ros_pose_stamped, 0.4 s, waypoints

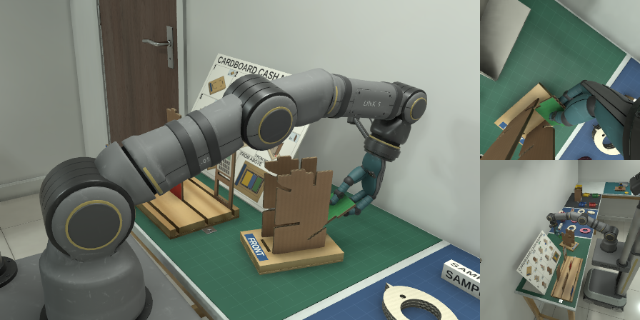R 515 3 65, -83 21 -52, 49 -17 -86, 3, tips 13 31 105, 18 46 105, 4 47 105. Base. Camera -80 -546 473, 52 76 -38, 83 -55 3
pose: {position: {x: 0.5146, y: 0.0027, z: 0.0649}, orientation: {x: -0.699, y: -0.519, z: 0.309, w: 0.382}}
gripper: {position: 0.0028}
thumb: {thumb_x: 0.0127, thumb_y: 0.0313, thumb_z: 0.1050}
index: {index_x: 0.0180, index_y: 0.0463, index_z: 0.1053}
middle: {middle_x: 0.0035, middle_y: 0.0470, middle_z: 0.1055}
base: {forward: 0.0000, left: 0.0000, turn_left: 0.000}

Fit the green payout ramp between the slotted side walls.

pose: {position: {x: 0.4998, y: 0.0071, z: 0.0546}, orientation: {x: -0.699, y: -0.519, z: 0.309, w: 0.382}}
gripper: {position: 0.0000}
thumb: {thumb_x: 0.0133, thumb_y: 0.0347, thumb_z: 0.1042}
index: {index_x: 0.0176, index_y: 0.0436, index_z: 0.1042}
middle: {middle_x: 0.0036, middle_y: 0.0457, middle_z: 0.1050}
base: {forward: 0.0001, left: -0.0001, turn_left: 0.000}
